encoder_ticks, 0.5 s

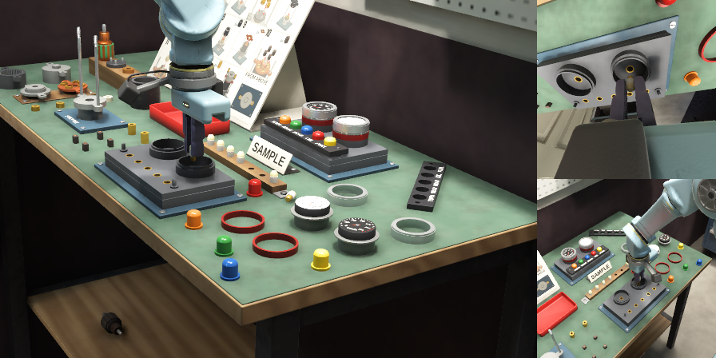R joints 4 29 -4 115 -8 42 -20, 510 -58 70, 0 -1 -100, -1 -100 1, 10. Torso joints 502. Camera -80 -1146 496, 52 78 -36, 84 -55 3
2098,2377,2006,3352,1952,2528,1824,10,502

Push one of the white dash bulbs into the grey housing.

2099,2389,2007,3356,1957,2510,1828,0,502
